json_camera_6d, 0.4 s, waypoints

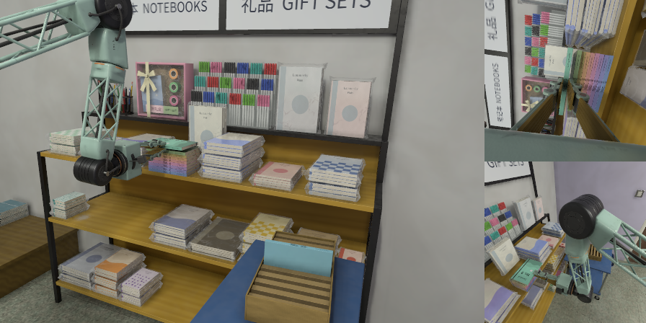R -324 -57 1334, 37 -25 89, -3 96 28, 12. Base. Camera 590, 4 -97 -26
{"arm": {"position": [-0.324, -0.057, 1.334], "rotation": [0.927, 0.128, -0.351, -0.027, 0.960, 0.278], "gripper": 0.012}, "base": [0.000, 0.000, 0.000]}

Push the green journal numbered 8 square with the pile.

{"arm": {"position": [-0.319, -0.052, 1.351], "rotation": [0.927, 0.128, -0.352, -0.025, 0.959, 0.284], "gripper": 0.000}, "base": [0.000, 0.000, 0.000]}
